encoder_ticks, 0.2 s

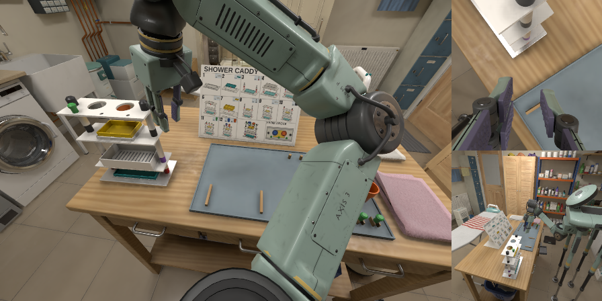R joints 35 110 -47 109 119 -107 33, 558 188 282, 14 21 -97, 83 -56 0, 27. Torso joints 606. Base. Head 8 42. Camera 239 12 492, 73 10 -68, 14 -99 0
2449,3305,1518,3291,3405,829,2421,27,606,0,0,2048,2140,2531

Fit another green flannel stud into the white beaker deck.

2567,3284,1529,3353,3438,846,2377,27,607,0,0,2048,2141,2531
